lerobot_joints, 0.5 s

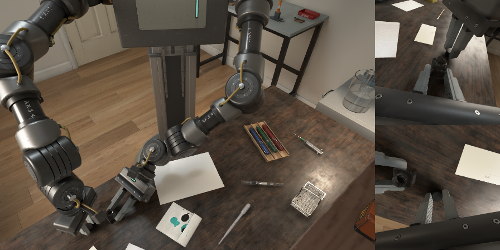R joints 84 20 -120 61 -59 9 -118, 617 -272 20, 0 0 -100, 95 -30 0, 21. L joints 59 -6 -114 63 10 -31 -96, 583 -201 16, 62 -63 -47, -71 -71 0, 27. Torso joints 734. Base. Camera 932 -19 707, -70 6 -71, 8 100 0
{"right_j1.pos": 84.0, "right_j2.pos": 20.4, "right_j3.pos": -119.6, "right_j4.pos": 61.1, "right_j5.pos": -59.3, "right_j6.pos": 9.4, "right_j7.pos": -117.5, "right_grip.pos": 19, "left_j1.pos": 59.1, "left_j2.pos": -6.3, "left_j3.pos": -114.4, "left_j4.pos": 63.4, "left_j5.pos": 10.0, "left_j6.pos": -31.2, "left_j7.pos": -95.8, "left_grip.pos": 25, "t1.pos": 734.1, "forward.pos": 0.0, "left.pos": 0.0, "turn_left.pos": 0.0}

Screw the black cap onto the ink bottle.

{"right_j1.pos": 89.8, "right_j2.pos": 24.9, "right_j3.pos": -116.3, "right_j4.pos": 68.2, "right_j5.pos": -61.9, "right_j6.pos": 15.0, "right_j7.pos": -120.0, "right_grip.pos": 0, "left_j1.pos": 59.1, "left_j2.pos": -6.3, "left_j3.pos": -114.4, "left_j4.pos": 63.3, "left_j5.pos": 9.9, "left_j6.pos": -31.2, "left_j7.pos": -95.8, "left_grip.pos": 0, "t1.pos": 734.0, "forward.pos": 0.0, "left.pos": 0.0, "turn_left.pos": 0.0}
